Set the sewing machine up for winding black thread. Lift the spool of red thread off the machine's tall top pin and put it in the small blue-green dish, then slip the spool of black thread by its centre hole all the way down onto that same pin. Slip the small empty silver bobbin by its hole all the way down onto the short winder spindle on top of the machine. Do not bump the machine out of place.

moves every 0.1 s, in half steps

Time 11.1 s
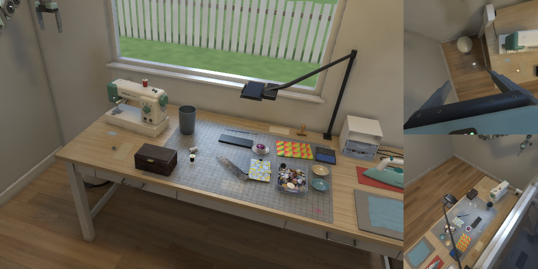C534 R291631701500600500595500470110e289561647

hold
hold
R502502501500500500460
R511516500500500500460e496506498
R524532499500500500460e497510497
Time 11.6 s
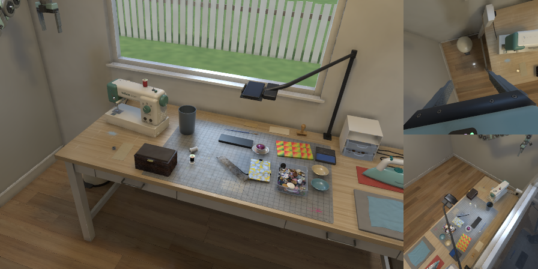C534 R292632701500600500595500470094e289561647

R536554496500500500460e506520500
R552570496500500500465e513544499
R554576497e517562501
R554574497e520566500
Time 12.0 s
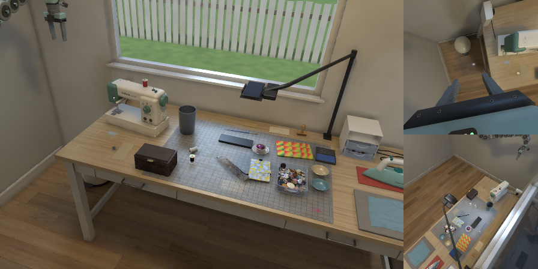C534 R302646700499600500595501470058e292570647

R556576495
R561580493
R566582493
R567586489
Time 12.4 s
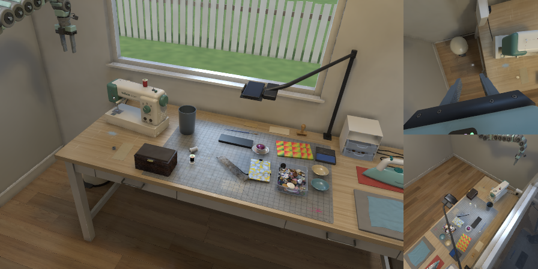C534 R314663699500600499595500470050e299582647

R570584484
R572580483
R575568477
R580552471
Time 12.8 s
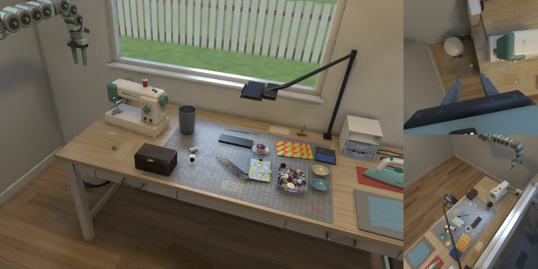C534 R330679695500600499595500470050e309592646

R573532472
R553516477
R531506487
R513502495
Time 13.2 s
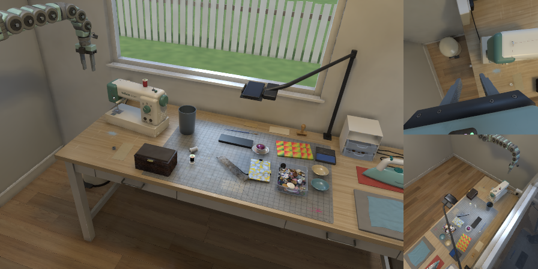C534 R341684690499600500595500470050e317594643

R505500498
hold
hold
hold
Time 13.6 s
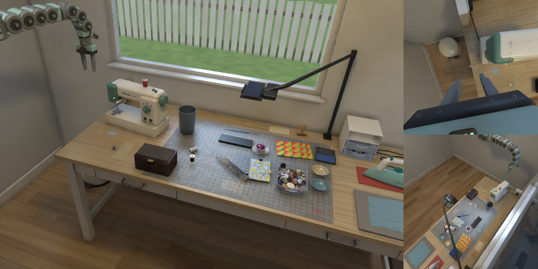C534 R342684689500600500595500470050e317594643

B505495493
B514486479
B523474462
B531465449
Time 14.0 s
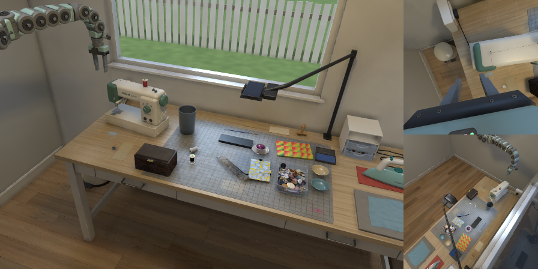C534 R366684688500600500593500462050e332594644

B536460443
B536460442
B532463447
B526471458
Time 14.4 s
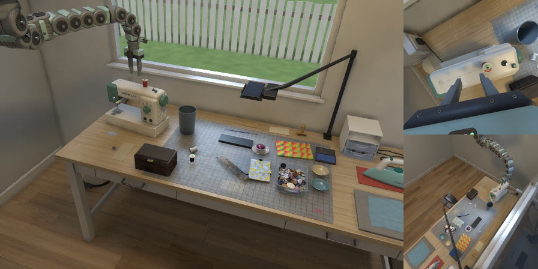C534 R412684681500600500586500449050e377594642

B517482473
hold
hold
hold
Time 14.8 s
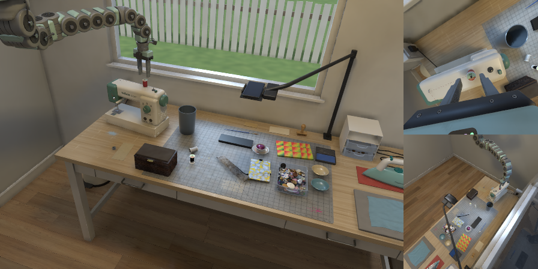C534 R425684678499600500583500445050e389594640

hold
R500500500
hold
hold
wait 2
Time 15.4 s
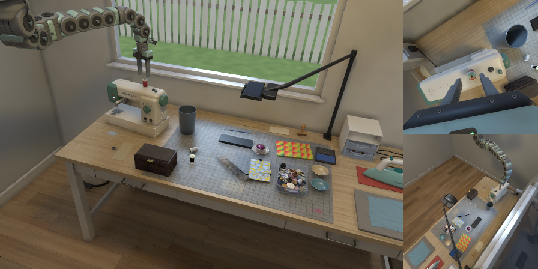C534 R425684678500600500583500445050e389594640

hold
R503518499
R505536498
R504550495
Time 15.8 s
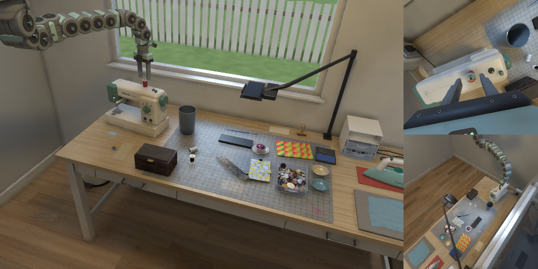C534 R426689677500600499583500445050e390597640

R503550499
R500546500
R500536500
R500520500
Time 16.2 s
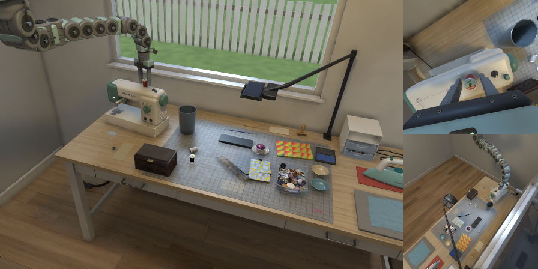C534 R426698677500600499583500445050e391605640

hold
hold
R500498500500500500493
hold
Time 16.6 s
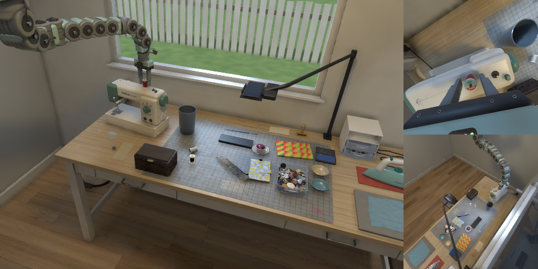C534 R426698677500600500583500445050e391605640

hold
hold
R502500501500500500493
hold
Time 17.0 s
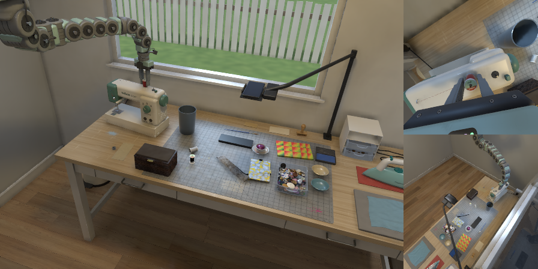C534 R426698677500600500583500445036e391605640

R500500500500500500493
hold
R500500500500500500493
hold
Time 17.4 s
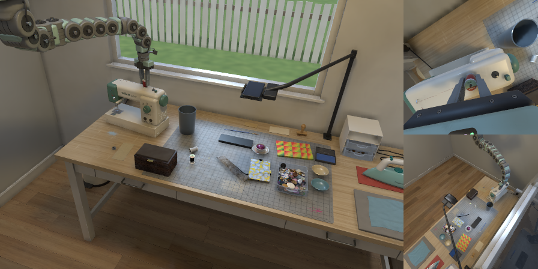C534 R426698677500600500583500445030e391605640

R500496500
R500480500
R500462500
R500444500
